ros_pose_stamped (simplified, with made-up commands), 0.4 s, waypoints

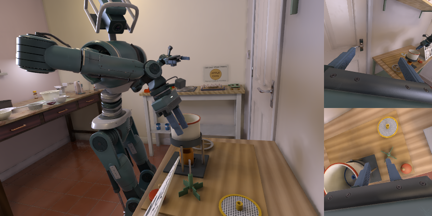R 393 -388 221, 43 -6 -90, -26 -96 -6, 40. L 348 367 415, 72 -70 -7, -70 -71 -12, 110. Base. Camera 450 -964 454, -19 94 -27, 98 17 -9
right_pose: {position: {x: 0.3927, y: -0.3883, z: 0.2215}, orientation: {x: -0.965, y: 0.135, z: -0.225, w: 0.002}}
right_gripper: {position: 0.0399}
left_pose: {position: {x: 0.3478, y: 0.3669, z: 0.4154}, orientation: {x: 0.659, y: -0.317, z: 0.647, w: 0.216}}
left_gripper: {position: 0.1100}
base: {forward: 0.0000, left: 0.0000, turn_left: 0.000}

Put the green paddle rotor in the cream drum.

right_pose: {position: {x: 0.4081, y: -0.4287, z: 0.1038}, orientation: {x: -0.959, y: 0.199, z: -0.198, w: -0.042}}
left_pose: {position: {x: 0.3479, y: 0.3667, z: 0.4154}, orientation: {x: 0.659, y: -0.317, z: 0.647, w: 0.216}}
base: {forward: 0.0000, left: -0.0002, turn_left: 0.000}
